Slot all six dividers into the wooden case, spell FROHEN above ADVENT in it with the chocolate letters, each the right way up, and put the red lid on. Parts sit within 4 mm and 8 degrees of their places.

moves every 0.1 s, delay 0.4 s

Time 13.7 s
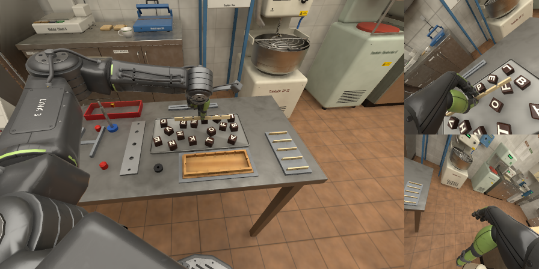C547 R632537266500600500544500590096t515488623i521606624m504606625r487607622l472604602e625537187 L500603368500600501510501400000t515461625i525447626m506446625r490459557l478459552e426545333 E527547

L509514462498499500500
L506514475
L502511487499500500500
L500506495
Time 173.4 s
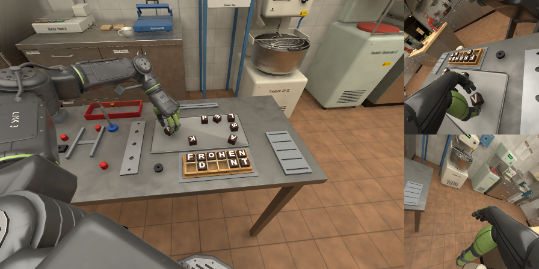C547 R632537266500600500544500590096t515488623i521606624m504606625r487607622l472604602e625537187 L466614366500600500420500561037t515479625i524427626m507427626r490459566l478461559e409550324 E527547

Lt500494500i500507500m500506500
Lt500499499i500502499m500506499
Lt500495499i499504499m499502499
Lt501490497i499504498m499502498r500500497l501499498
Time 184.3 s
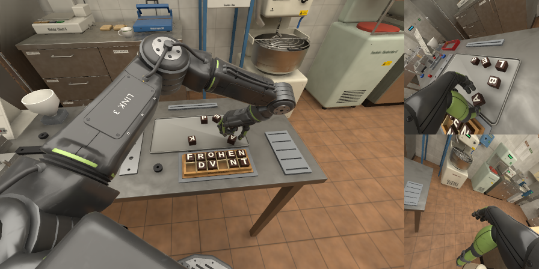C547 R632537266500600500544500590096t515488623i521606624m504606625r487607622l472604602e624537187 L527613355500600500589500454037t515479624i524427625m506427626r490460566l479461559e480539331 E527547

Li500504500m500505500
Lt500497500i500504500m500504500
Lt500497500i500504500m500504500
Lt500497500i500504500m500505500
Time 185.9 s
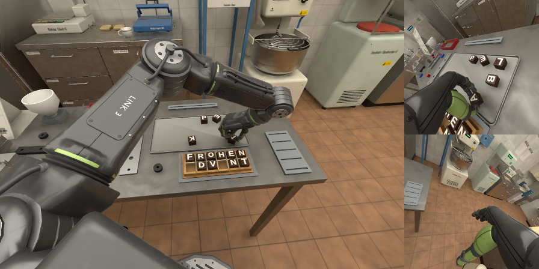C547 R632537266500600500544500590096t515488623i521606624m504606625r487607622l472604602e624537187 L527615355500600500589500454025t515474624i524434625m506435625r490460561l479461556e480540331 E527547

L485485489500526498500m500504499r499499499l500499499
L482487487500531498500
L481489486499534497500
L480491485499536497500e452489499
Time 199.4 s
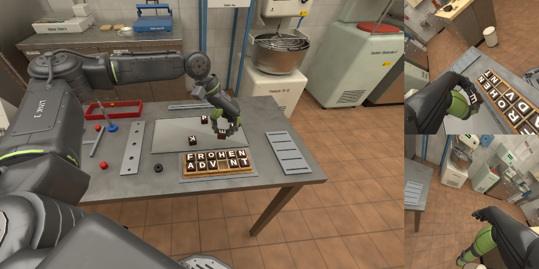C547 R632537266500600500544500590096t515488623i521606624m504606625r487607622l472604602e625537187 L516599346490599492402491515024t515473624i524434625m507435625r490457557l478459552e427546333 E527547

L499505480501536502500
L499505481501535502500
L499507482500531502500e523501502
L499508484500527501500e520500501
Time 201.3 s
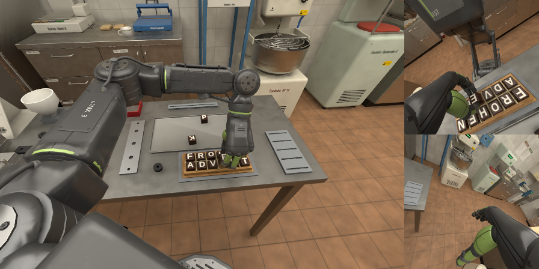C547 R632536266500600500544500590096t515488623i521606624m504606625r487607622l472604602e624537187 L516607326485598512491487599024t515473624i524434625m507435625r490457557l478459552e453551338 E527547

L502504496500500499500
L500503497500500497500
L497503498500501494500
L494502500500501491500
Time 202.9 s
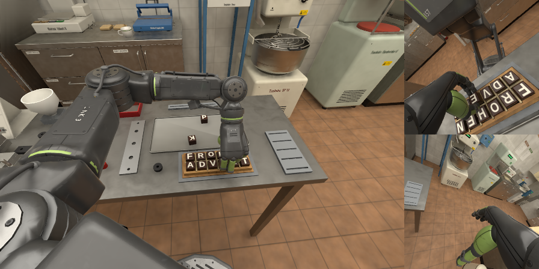C547 R632536266500600500544500590096t515488623i521606624m504606625r487607622l472604602e625537187 L516612326499599511492488599024t516474624i524434625m507435625r490457557l478459552e446555337 E527547

Lr500500504l501501505
Lr500501505l500501503
Lr500501505l500500503
Ll500500502
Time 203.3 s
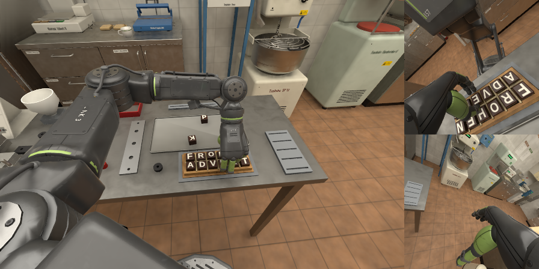C547 R632536266500600500544500590096t515488623i521606624m504606625r487607622l472604602e625537187 L516612326499599511492488599033t516478624i524430625m507430625r490457558l478459552e446555337 E527547

L499498499
L499495499
L499491500l501500501
L498487501e499491500
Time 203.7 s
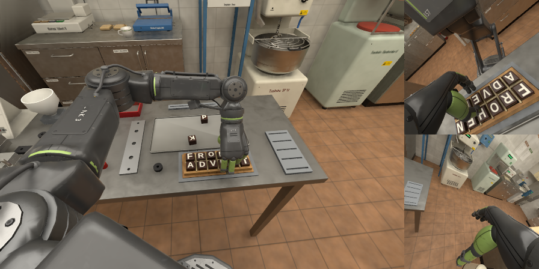C547 R632536266500600500544500590096t515488623i521606624m504606625r487607622l472604602e625537187 L516612326499599512492488599037t515479624i524427625m507427626r490459564l478460557e446555337 E527547

L495484505500496499500t500512500i499488500m500489500
L489484512500490500500t500524500i499476500m500477500l500501501
L482486520499484500500t500530499i499472500m500469500
L476487528499477499500t500522498i500482499
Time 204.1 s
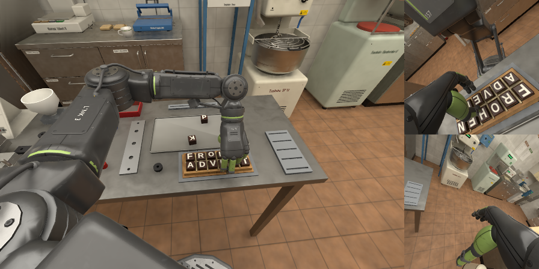C547 R632536266500600500544500590096t515488623i521606624m504606625r487607622l472604602e625537187 L516610326498599511492488599037t515479624i524427625m507427626r490459566l478460558e446555337 E527547

L470489534499472499500i500491499
L466490537499469500500i500496499e462496489
L465491537499468500500e463496487
L464493536499467499500e462497484
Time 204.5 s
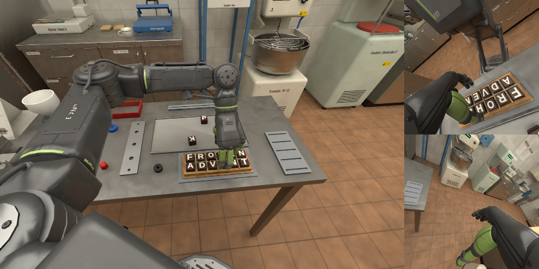C547 R632537266500600500544500590096t515488623i521606624m504606625r487607622l472604602e624538187 L512605331497599511478489597083t515502625i523404626m507404626r490460566l478461560e439552337 E527547

L462494536500466499500
L461495534500467499500
L460495533500467499500
L459497532500467499500
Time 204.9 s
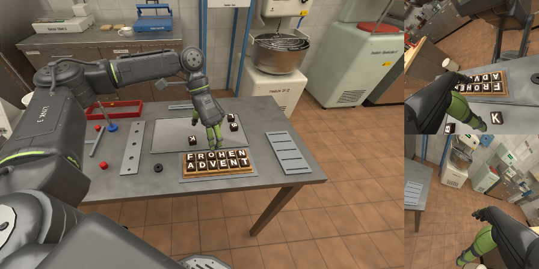C547 R632537266500600500544500590096t515488623i521606624m504606625r487607622l472604602e625537186 L498601346494600507438491578096t515512623i523395624m507393626r490460566l478461560e423551332 E527547

L459497531500467499500
L458498530500466499500
L457498528500466499500e478498479
L456498526501467499500
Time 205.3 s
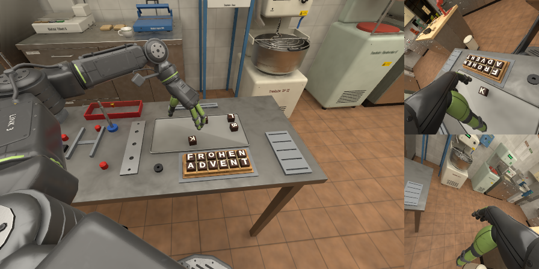C547 R632537266500600500544500590096t515488623i521606624m504606625r487607622l472604602e625537187 L482599361493600503407493537096t515512623i523394624m507393626r490460566l478461560e408551324 E527547

L456498525501467499500
L455500524501467499500
L454501523501467499500
L454501521501467499500
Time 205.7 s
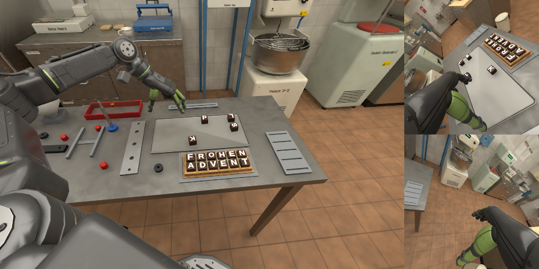C547 R632537267500600500544500590096t515488623i521606624m504606625r487607622l472604602e625537187 L463598375494600498401494486096t515512623i523394624m507393626r490460566l478461560e398551316 E527547

L453501520501466500500
L453502518502467500500
L452503517502467500500
L451504516501467500500
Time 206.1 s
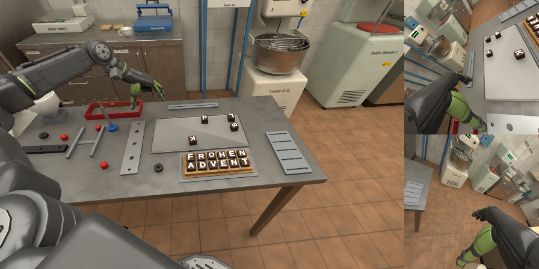C547 R632537267500600500544500590096t515488623i521606624m504606625r487607622l472604602e625537187 L444598386497600497420496440096t515512623i523394624m507393626r490460566l478461560e391552308 E527547

L453506514501469500500
L459507512502472500500
L466509509502477500500
L475510506501483500500
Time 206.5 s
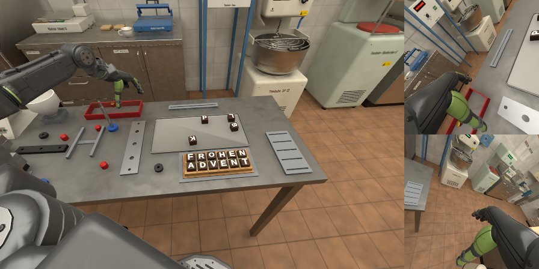C547 R632537267500600500544500590096t515488623i521606624m504606625r487607622l472604602e625537187 L423600394499600498459498409096t515512623i523394624m507393626r490460566l478461560e387553303 E527547

L485508503500490501500
L494506501500495501500
L499503500
hold
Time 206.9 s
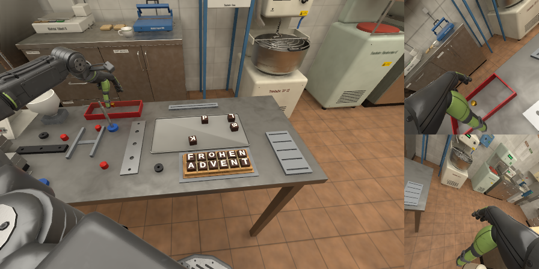C547 R632537267500600500544500590096t515488623i521606624m504606625r487607622l472604602e625537187 L404603399500600500500500400096t515512623i523394624m507393626r490460566l478461560e386554302 E527547

hold
hold
hold
hold
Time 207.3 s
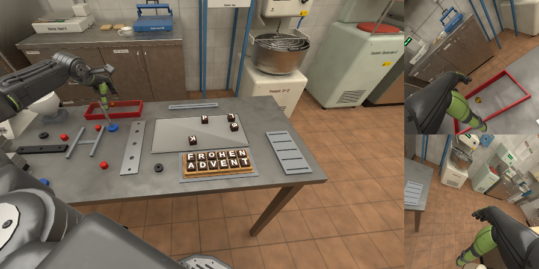C547 R632537267500600500544500590096t515488623i521606624m504606625r487607622l472604602e625537187 L400606401500600500511500401096t515512623i523394624m507393626r490460566l478461560e387554302 E527547

L502498499
hold
hold
L500499499
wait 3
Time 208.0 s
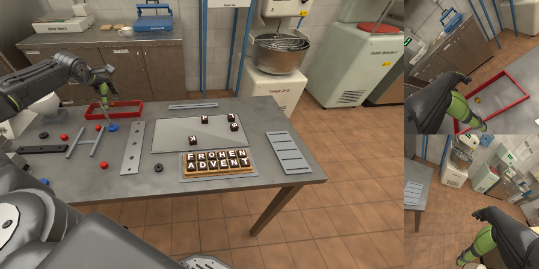C547 R632537267500600500544500590096t515488623i521606624m504606625r487607622l472604602e625537187 L401606400500600500510500401096t515512623i523394624m507393626r490460566l478461560e387554302 E527547

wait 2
L500504498
L500509498
L500514498
L500516499
L500515499
L500512499
L501507499
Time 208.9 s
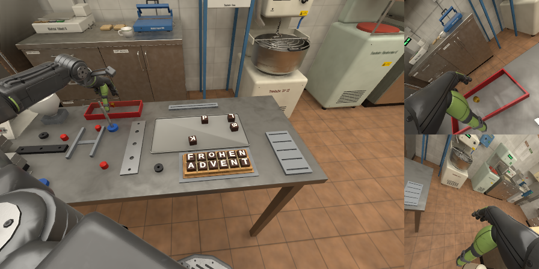C547 R632537267500600500544500590096t515488623i521606624m504606625r487607622l472604602e625537187 L400609400499600500510500401096t515512623i523394624m507393626r490460566l478461560e387554302 E527547

L501503499t500491501i500505501m499505499
hold
Lt500492501i500506501m500504500
Lt500494500i500505500m500506500
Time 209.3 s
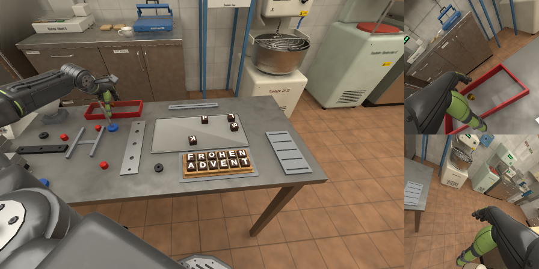C547 R632537267500600500544500590096t515488623i521606624m504606625r487607622l472604602e625537187 L400615400499600500510500401096t515512623i523394624m507393626r490460566l478461560e387555302 E527547

Lt500499500i500501500
Li500499500m500505500
Lt500494501i500503501m500501501
Lt500488501i500506501m500503500r500500498l501499498
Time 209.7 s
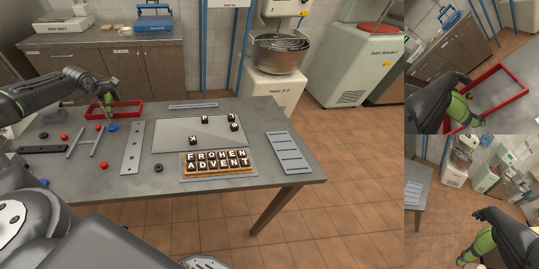C547 R632537267500600500544500590096t515488623i521606624m504606625r487607622l472604602e625537187 L401617400499600500510500401090t515504624i523400625m506398625r490460566l478461560e387555303 E527547

Lt500484501i500507501m500505500r500500497
L500496499m500506500l501500497
L500493499t500487501r500500497l501500498
L502486500r500500497l501500498
L505481500l500500498
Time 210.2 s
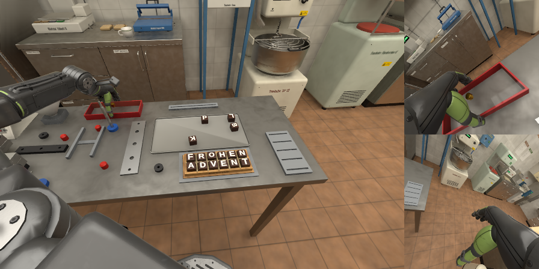C547 R632537267500600500544500590096t515488623i521606624m504606625r487607622l472604602e625537187 L401617400499600500510500401086t515502624i523401625m506401625r490460565l479461559e387555303 E527547

L516479500r500500497l500500498
L528480500
Re500500501 L543482500t501487501r500499497l500499498e508494511
L552484499
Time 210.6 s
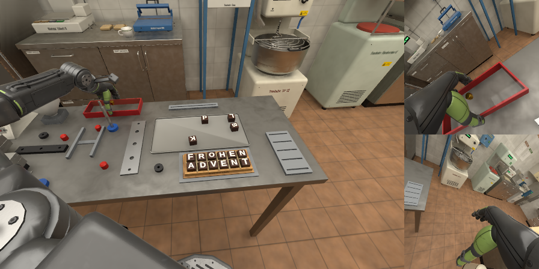C547 R632537267500600500544500590096t515488623i521606624m504606625r487607622l472604602e625537187 L401613400500600500510500401086t515501624i524401625m506401625r490460561l479460556e387555302 E527547

L559485497
L560489493r500499498l500499498
L560490490
L560491486
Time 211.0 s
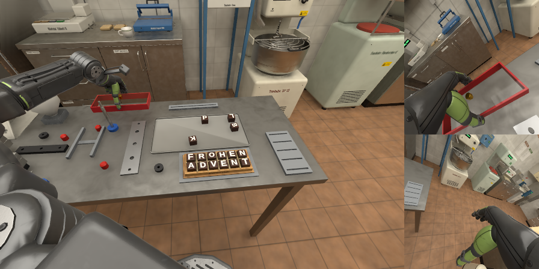C547 R632537267500600500544500590096t515488623i521606624m504606625r487607622l472604602e625537187 L415606401500600500510500401086t515501624i524401625m506401625r490459558l478460553e389554305 E527547

L559492482r500498499e519493518
L557493478
L555494474
L554496470
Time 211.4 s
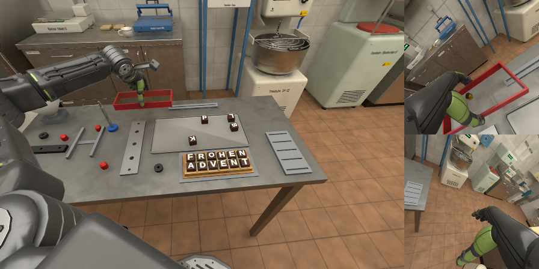C547 R632537267500600500544500590096t515488623i521606624m504606625r487607622l472604602e625537187 L441601398499600500511500401086t515502624i524401625m506401625r490458556l478459551e395552312 E527547

L551497466e522495516
L549498461e525493516
L545498458e525495515
L542500455e528496515
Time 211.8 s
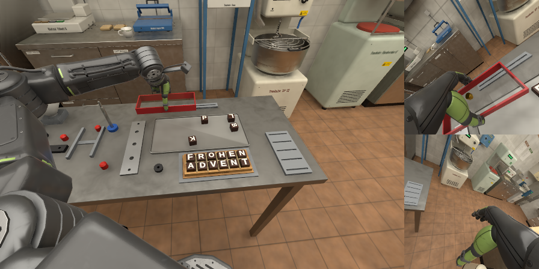C547 R632537266500600500544500590096t515488623i521606624m504606625r487607622l472604602e625537187 L466599388499600500511501401086t515501624i524401625m506401625r490457555l478459551e403550320 E527547

L539501453499501499500e530496514
L535502450e531497513
L532503448e534499513
L529505447e539499512
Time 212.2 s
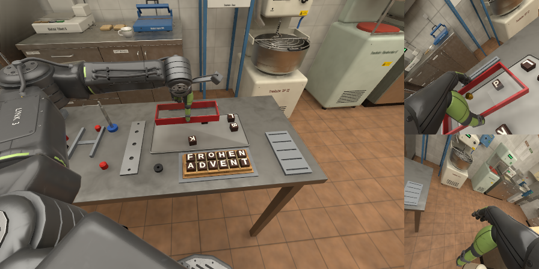C547 R632537266500600500544500590096t515488623i521606624m504606625r487607622l472604602e625538187 L487599371499600501511501401086t515502624i524401625m506401625r490457555l478459551e414548327 E527547

L524507451
L519508457e537497507
L513509467e530491504
L507509477
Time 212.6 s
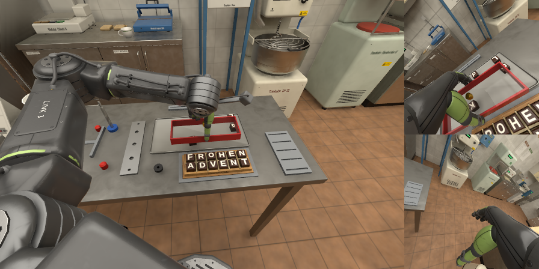C547 R632537266500600500544500590096t515488623i521606624m504606625r487607622l472604602e625538187 L503600349500600500510500400086t515502624i524401625m506401625r490457555l478459551e428547333 E527547

L503507487
L500505495
hold
hold
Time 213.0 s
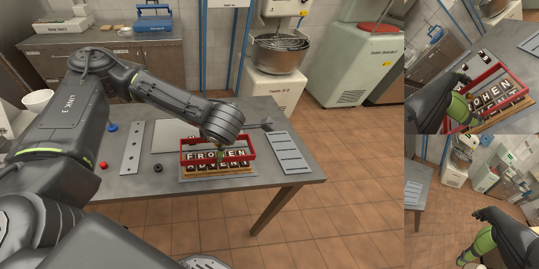C547 R632537266500600500544500590096t515488623i521606624m504606625r487607622l472604602e625537187 L511604333500600501510501400086t515502624i524401625m506401625r490457555l478459551e443545337 E527547

hold
hold
hold
L498499500
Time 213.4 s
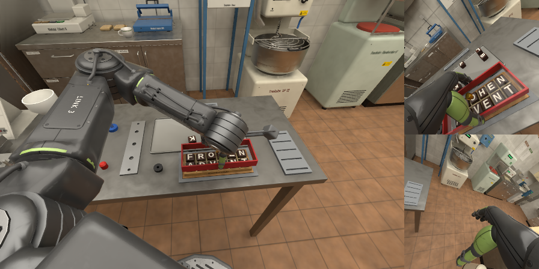C547 R632537267500600500544500590096t515488623i521606624m504606625r487607622l472604602e625537187 L512606331500600500510500400086t515502624i524401625m506401625r490457555l478459551e446546337 E527547

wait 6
L500502502497499502500
L502506504494498504500
L502508503494499504500
L500507501496500502500
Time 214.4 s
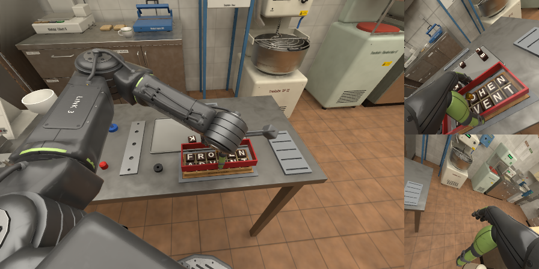C547 R632537266500600500544500590096t515488623i521606624m504606625r487607622l472604602e625537187 L511606331500600500510500400086t515502624i524401625m506401625r490457555l478459551e446546337 E527547

L498505501498500500500
L498504500
L497503498500500500500
L497501496
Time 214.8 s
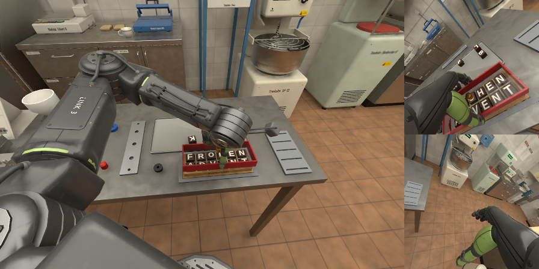C547 R632537267500600500544500590096t515488623i521606624m504606625r487607622l472604602e625537187 L512609332495600493511494401086t515501624i524401625m506401625r490457555l478459551e447547337 E527547

L497502496502500499500
L498504497505500498500
L498505498506500498500
L499505498506500499500
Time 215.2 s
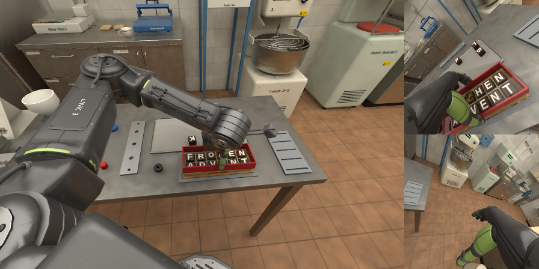C547 R632537266500600500544500590096t515488623i521606624m504606625r487607622l472604602e625537187 L512611332495599491511492401086t515501624i524401625m506401625r490457555l478459551e447549337 E527547

L499505499
L499504499501500499500
hold
hold
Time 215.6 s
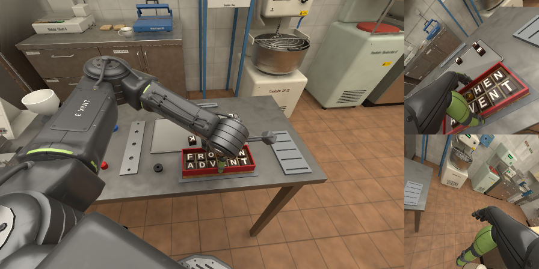C547 R632537266500600500544500590096t515488623i521606624m504606625r487607622l472604602e625537187 L511613331497600497511497401086t515501624i524401625m506401625r490457555l478459551e448550337 E527547

Lt500491501i499505501m500505500
L499500500t500497500i500502500m500502500
Lt500501500i500499500m500499500
Lt500503500i500497500m500496500
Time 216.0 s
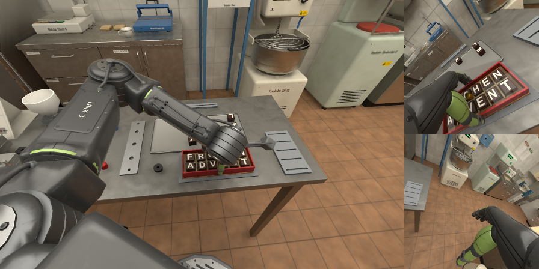C547 R632537267500600500544500590096t515488623i521606624m504606625r487607622l472604602e625537187 L512615331498600500511501401086t515501624i524401625m506401625r490457555l478459551e448551338 E527547

Lt500504500i500495500m500495500
Lt500510498i500495499m500494500r500502504l500501504
Lt500508499l500501503
Lt500504499m500498500r500502507l501502506
Lr500501504l501500503
Lr500500504l500500503
